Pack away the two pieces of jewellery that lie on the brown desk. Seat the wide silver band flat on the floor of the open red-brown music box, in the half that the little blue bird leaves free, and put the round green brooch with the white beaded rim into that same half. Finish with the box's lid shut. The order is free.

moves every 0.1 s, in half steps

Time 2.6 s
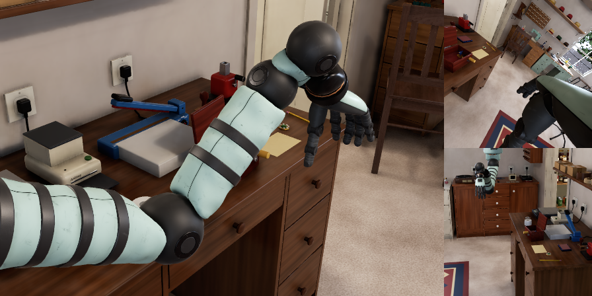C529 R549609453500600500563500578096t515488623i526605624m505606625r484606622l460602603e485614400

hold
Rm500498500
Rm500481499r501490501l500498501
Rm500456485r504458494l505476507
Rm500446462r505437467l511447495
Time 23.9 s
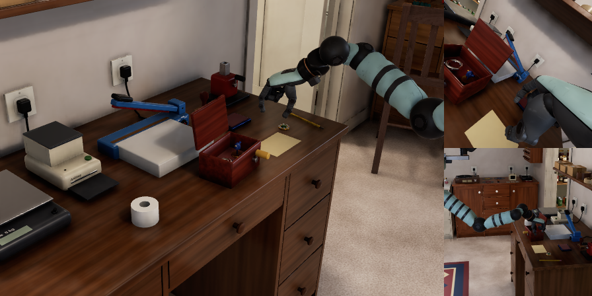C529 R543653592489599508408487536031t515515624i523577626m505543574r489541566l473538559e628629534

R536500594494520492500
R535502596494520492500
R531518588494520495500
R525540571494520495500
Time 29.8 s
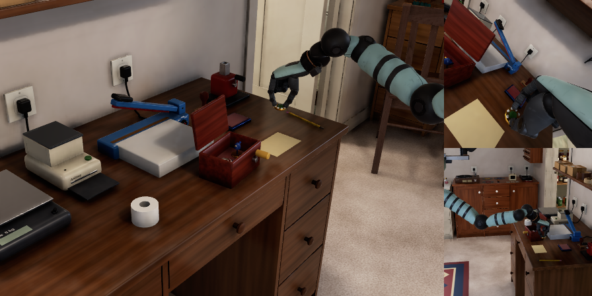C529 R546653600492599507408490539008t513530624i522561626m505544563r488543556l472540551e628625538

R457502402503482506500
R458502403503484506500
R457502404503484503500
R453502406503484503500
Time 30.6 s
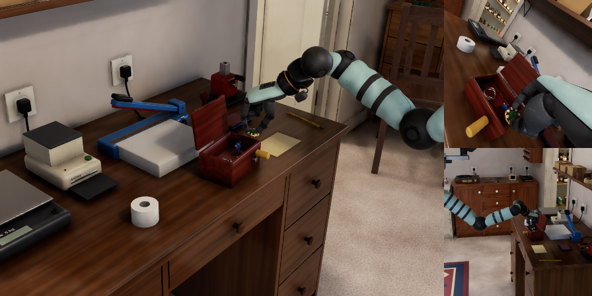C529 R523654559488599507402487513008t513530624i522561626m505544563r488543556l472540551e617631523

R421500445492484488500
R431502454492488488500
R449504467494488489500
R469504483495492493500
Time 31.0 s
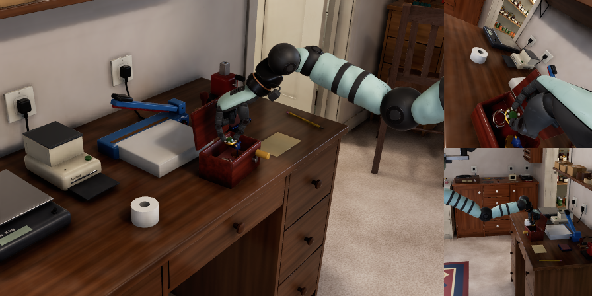C529 R510654549496600501400496503008t513530624i522561626m505544563r488543556l472540551e604619522

R487502494
hold
hold
hold
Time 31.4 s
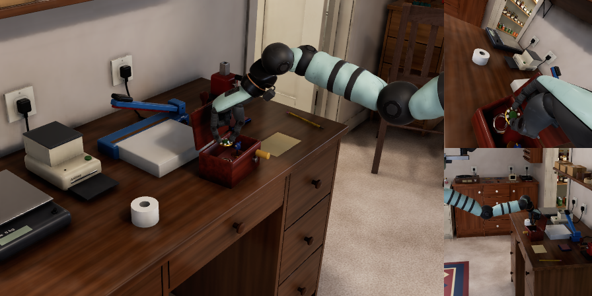C529 R507654548498600500400498501008t513530624i522561626m505544563r488543556l472540551e603617522

hold
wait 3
R499514501500502500500
R499530501500506500500
R500538500
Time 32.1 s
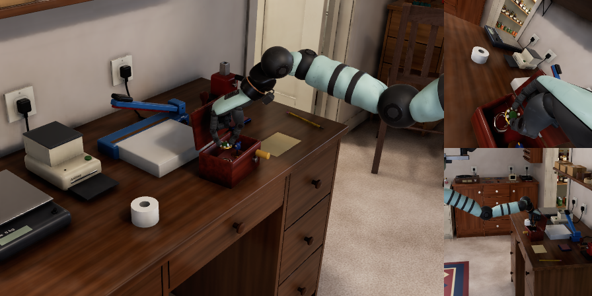C529 R507657548498600500400498502008t513530624i522561626m505544563r488543556l472540551e604619521

R500536500
R500532500
R500526500
R499520501
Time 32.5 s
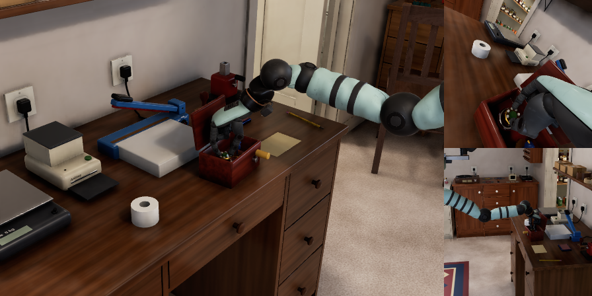C529 R507664548498600499400498504008t513530624i522561626m505544563r488543556l472540551e605622519

R500516500
hold
R500502500
hold
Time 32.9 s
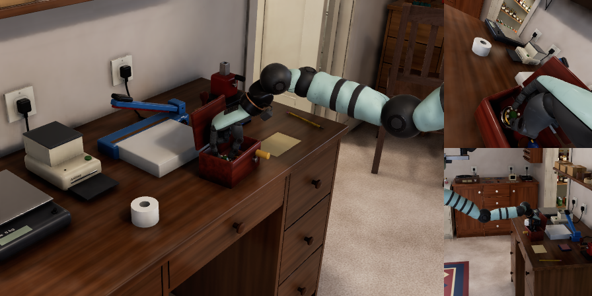C529 R507667548498600500400498504008t513530624i522561626m505544563r488543556l472540551e605623518

hold
Ri499489496
Rt502508498i499493497m500500502r500499502l500499502
Rt502501499i500500499m500499507r500499505l500499504
Rt502497500i501505500m500498508r500498509l501498507
Rt501496500i500506500m500499508r500498508
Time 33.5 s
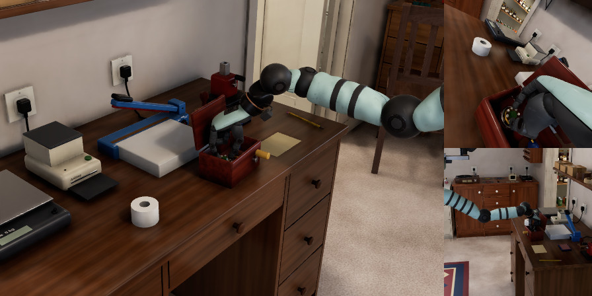C529 R507667548498600500400498504008t515530624i522562625m505543569r488541561l473539555e605623518

Rm500500505l500499504
Rm500501503
R499498499
R499494499i500499500
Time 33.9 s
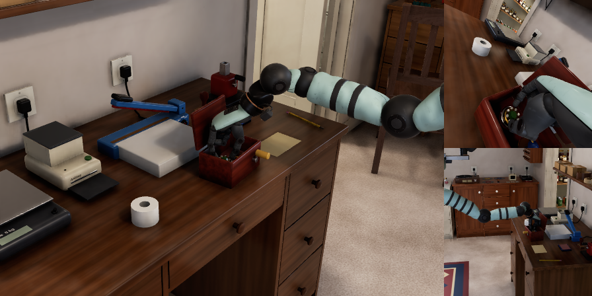C529 R507667548498600500400498504014t515526624i522567625m505543574r489540566l473538559e605623518

R500478500
R501460501500502500500
R499442501501508501500
R496430502502514504500
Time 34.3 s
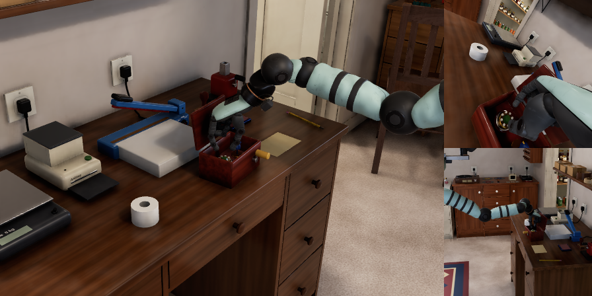C529 R507659548498600500400498506014t515526624i522566625m505544574r489540566l473538559e604621519

R494416503500520506500
R492408506502526507500
R486410509502528507500
R482420511502526507500
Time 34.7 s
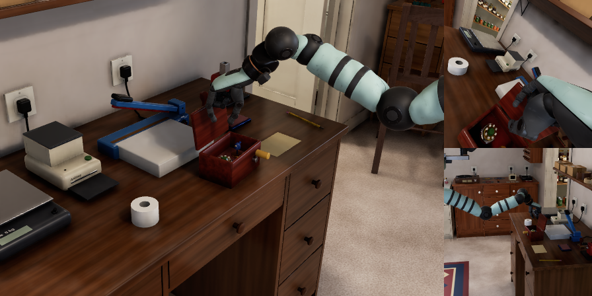C529 R504639549492600502403492525014t515526624i522566625m505544574r489540566l473538559e602618519

R477448520503522506500
R471480523502518504500
R470494524502516504500
R472500526502514504500
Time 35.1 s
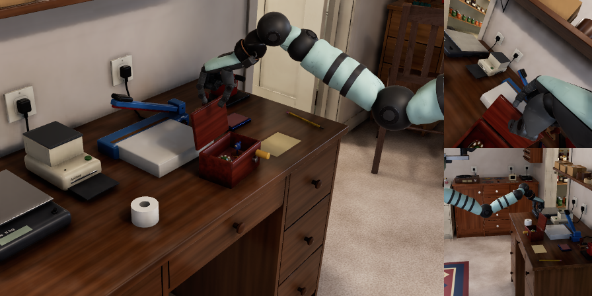C529 R499632554489599504408489538014t515526624i522566625m505544574r489540566l473538559e598617514

R476518524503512503500
R480532522503510503500
R491540510
R500534506
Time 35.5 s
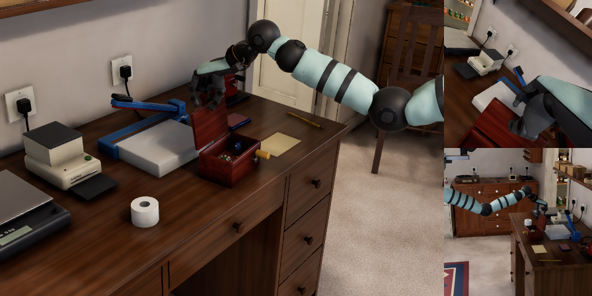C529 R494636558488599505412487545014t515526624i522566625m505544574r489540566l473538559e595616511

R501520501
hold
R500502500
hold
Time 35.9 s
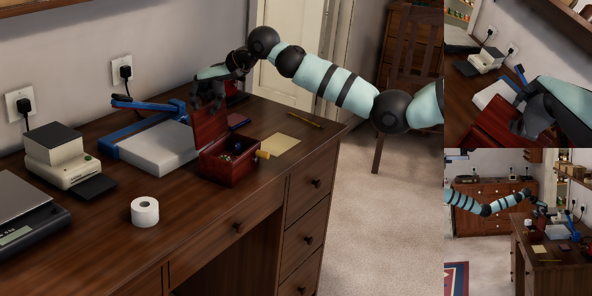C529 R494639558487599506412486545014t515526624i522566625m505544574r489540566l473538559e596617510

hold
R515498489503500506500i500501500
R533498479508500512500t500503500i500498500
R545508471511500518500t500502500i500499500
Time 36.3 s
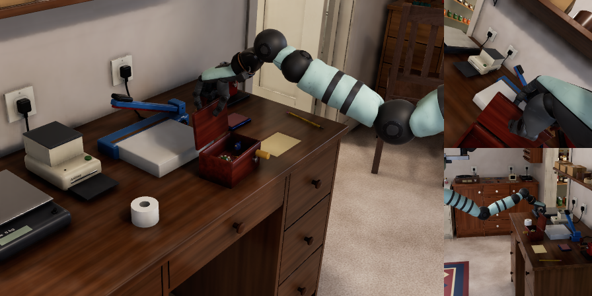C529 R497639556483598509413481545013t515527624i522567625m505544574r489540566l473538559e600624508

R547512469511500524500t501506499i500494499m500500498r500500498l500500498
R547518469513500525500t501510497i499490497m500500497r500500497
R543522474514500526500t501510498m500500497r500500497l500500497
R537524477514500529500i499494498m500500497r500500497
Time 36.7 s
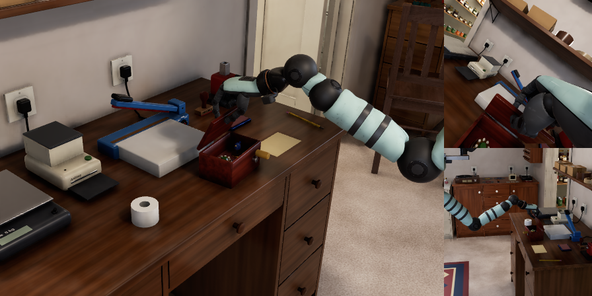C529 R505642551467593517417463542002t516534622i522558623m505544572r489540563l473538558e615643500

R532528480516500530500m500500497r500500497l500500498
R527530482516500530500t500505499i499495499m500500497r500500497l500500498
R525532485516500530500m500500497r500501497l500500498
R522536488516500530500i500497500m500500497r500501497l500501498
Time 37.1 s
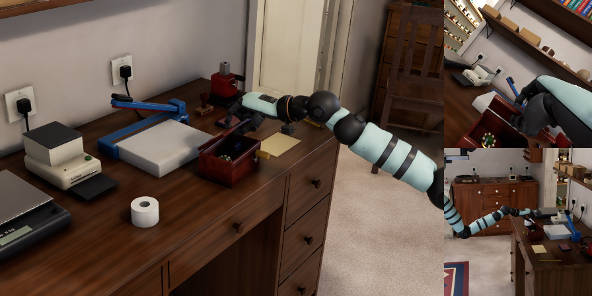C529 R512648546445579528430438536000t515535623i521557623m505544568r489540559l473538554e630654491

R519540491516498530500t500503499i500499500m500500497l500501498
R517540491514498529500t500501500i500500501r500501499
R515536492513500528500t500500501i500501500r500501501l500501500
R514526491509500519500t500499500i500501500m500500502r500500502l500500501
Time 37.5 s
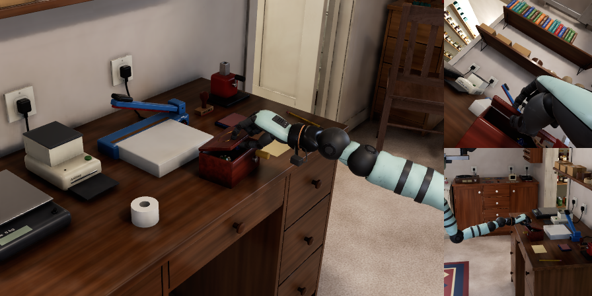C529 R516655544429561536446421528003t515534624i521559625m505544565r488542557l473539553e642659486

R514516491505500510500t500501500m500500503r500500503l500500502
R512508492t500501500i500500501m500500504r500499503l500499503
R514508491t500500501m500500503r500499503
R514508491m500500503r500499503l500500502
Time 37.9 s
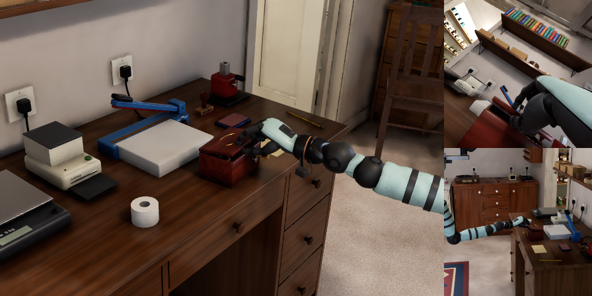C529 R519657542427557537449418526004t515533624i522560625m505544569r489541561l473538556e646661484

R512508492t500501500l500500502
R507506495t500499500i500502500m500500504r500500504l500499503
Rt500497500i500504500m500500504l500499503
Rr500500502
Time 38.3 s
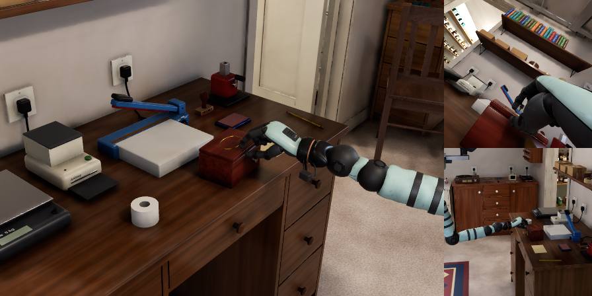C529 R521659541427557537449418526005t515532625i522561625m505543573r489540566l473537559e648661483

hold
Rt500499500
R501498499t500498500i500501500
R512490492t500495500i500504500
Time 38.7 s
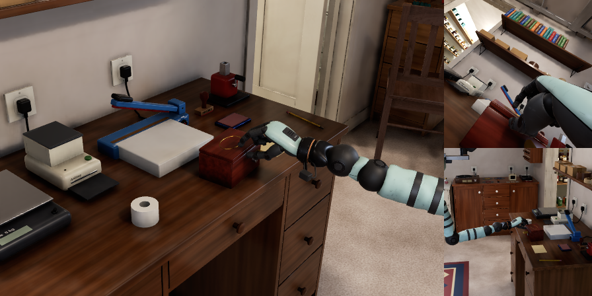C529 R521658541427557537449418526010t515529625i522564625m505544574r489540566l473537560e648661483

R525482485t500492500i501508500
R537474477t500490500i501510500
R544466472t500489500i501511500
R545464471t500492500
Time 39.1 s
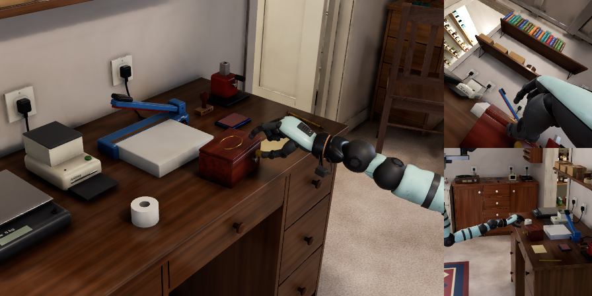C529 R529653537427557537449418526025t515519625i523575625m505544574r489540566l473537560e655663479

R544466472
R534472477
R525480485
R511490494
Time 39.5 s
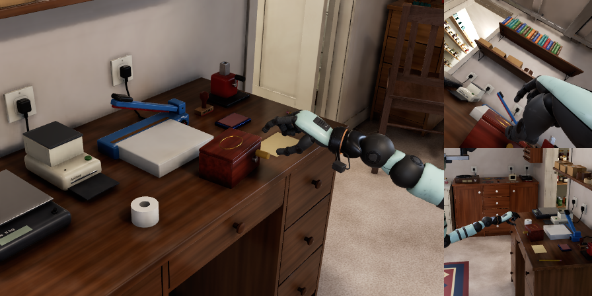C529 R537646531427557537449418526031t515515625i523578625m505544574r489540566l473537560e661664476

hold
hold
R500500500
hold
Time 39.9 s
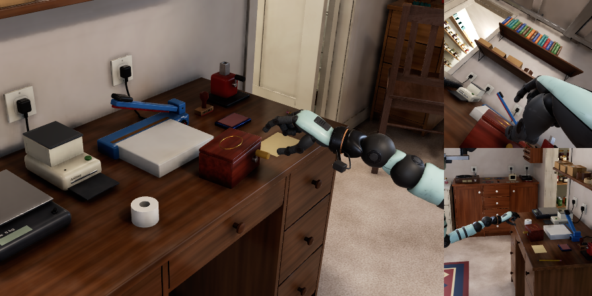C529 R537646531427557537449418526031t515515625i523578625m505544574r489540566l473537560e662664476

hold
hold
hold
hold
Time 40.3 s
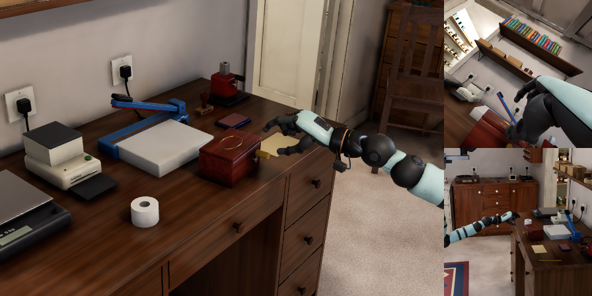C529 R537646531427557537449418526031t515515625i523578625m505544574r489540566l473537560e662664476

done
